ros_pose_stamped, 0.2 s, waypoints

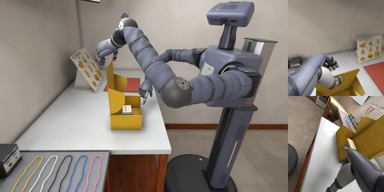R 411 -150 835, 1 3 -100, 40 92 3, 96, tips 18 -30 115, 27 145 96, 5 40 64, -10 38 59, -21 38 55. L 621 20 1142, -2 -62 -79, -100 -1 3, 31, tips 15 -24 124, 21 -70 126, 4 -70 126, -13 -70 122, -28 -72 109. Base. Camera 488 813 1326, -5 -90 -43, -100 4 4
right_pose: {position: {x: 0.4106, y: -0.1498, z: 0.8349}, orientation: {x: 0.205, y: 0.979, z: 0.017, w: 0.004}}
right_gripper: {position: 0.0960}
right_thumb: {thumb_x: 0.0176, thumb_y: -0.0302, thumb_z: 0.1147}
right_index: {index_x: 0.0272, index_y: 0.1445, index_z: 0.0960}
right_middle: {middle_x: 0.0054, middle_y: 0.0402, middle_z: 0.0640}
right_ring: {ring_x: -0.0098, ring_y: 0.0375, ring_z: 0.0586}
right_little: {little_x: -0.0212, little_y: 0.0375, little_z: 0.0548}
left_pose: {position: {x: 0.6211, y: 0.0202, z: 1.1416}, orientation: {x: 0.675, y: -0.662, z: 0.221, w: 0.239}}
left_gripper: {position: 0.0312}
left_thumb: {thumb_x: 0.0153, thumb_y: -0.0236, thumb_z: 0.1243}
left_index: {index_x: 0.0212, index_y: -0.0698, index_z: 0.1255}
left_middle: {middle_x: 0.0041, middle_y: -0.0698, middle_z: 0.1256}
left_ring: {ring_x: -0.0126, ring_y: -0.0705, ring_z: 0.1217}
left_little: {little_x: -0.0276, little_y: -0.0723, little_z: 0.1095}
base: {forward: 0.0000, left: 0.0000, turn_left: 0.000}

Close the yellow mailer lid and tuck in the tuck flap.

right_pose: {position: {x: 0.4186, y: -0.1501, z: 0.8349}, orientation: {x: 0.205, y: 0.979, z: 0.017, w: 0.004}}
right_thumb: {thumb_x: 0.0168, thumb_y: -0.0309, thumb_z: 0.1133}
right_index: {index_x: 0.0267, index_y: 0.1463, index_z: 0.0933}
right_ring: {ring_x: -0.0103, ring_y: 0.0372, ring_z: 0.0587}
right_little: {little_x: -0.0206, little_y: 0.0373, little_z: 0.0553}
left_pose: {position: {x: 0.6211, y: 0.0202, z: 1.1166}, orientation: {x: 0.675, y: -0.662, z: 0.220, w: 0.240}}
left_gripper: {position: 0.0226}
left_thumb: {thumb_x: 0.0153, thumb_y: -0.0290, thumb_z: 0.1238}
left_index: {index_x: 0.0212, index_y: -0.0658, index_z: 0.1250}
left_middle: {middle_x: 0.0041, middle_y: -0.0663, middle_z: 0.1251}
left_ring: {ring_x: -0.0126, ring_y: -0.0656, ring_z: 0.1217}
left_little: {little_x: -0.0276, little_y: -0.0675, little_z: 0.1095}
base: {forward: 0.0001, left: 0.0000, turn_left: 0.000}
